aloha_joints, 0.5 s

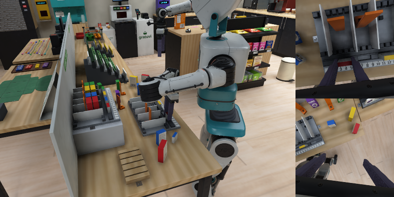R joints -17 134 23 106 -50 80 -152, 400 -334 291, 0 0 -100, 0 -100 0, 128. L joints 83 28 -102 131 72 -85 135, 292 89 41, 6 4 -100, 50 -86 0, 43. Torso joints 397. Base. Camera 176 1070 706, 20 -85 -49, -98 -22 -3
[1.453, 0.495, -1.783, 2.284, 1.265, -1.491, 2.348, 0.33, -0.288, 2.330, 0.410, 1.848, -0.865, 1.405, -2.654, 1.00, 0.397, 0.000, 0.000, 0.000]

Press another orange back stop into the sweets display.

[1.459, 0.495, -1.776, 2.286, 1.274, -1.496, 2.348, 0.42, -0.289, 2.330, 0.409, 1.849, -0.866, 1.403, -2.653, 1.00, 0.397, 0.000, 0.000, 0.000]
